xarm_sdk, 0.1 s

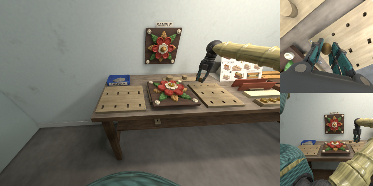R 912 -243 46, 0 0 -100, -48 -88 0, 28. Camera 133 25 406, 76 24 -60, 30 -96 0
arm.set_servo_cartesian([912.4, -243.2, 45.9, 179.8, -0.1, -28.5])
arm.set_gripper_position(210)

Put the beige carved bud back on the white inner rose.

arm.set_servo_cartesian([893.3, -218.3, 62.5, 179.8, -0.1, -21.0])
arm.set_gripper_position(133)
